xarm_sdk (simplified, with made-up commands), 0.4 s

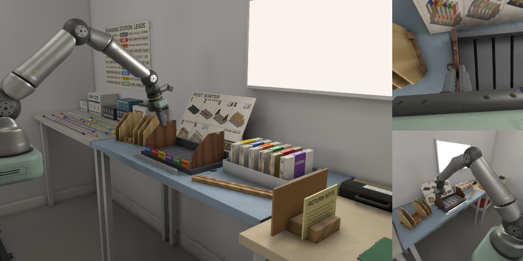R 696 18 938, 30 1 -96, 3 -100 0, 5. Base. Camera -130 -1314 1238, 60 78 -21, 79 -61 0
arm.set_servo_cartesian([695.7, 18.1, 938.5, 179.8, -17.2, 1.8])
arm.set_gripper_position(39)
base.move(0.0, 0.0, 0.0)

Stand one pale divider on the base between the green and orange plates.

arm.set_servo_cartesian([696.3, 18.5, 938.5, 180.0, -17.0, 2.0])
arm.set_gripper_position(155)
base.move(0.0, -0.1, 0.0)
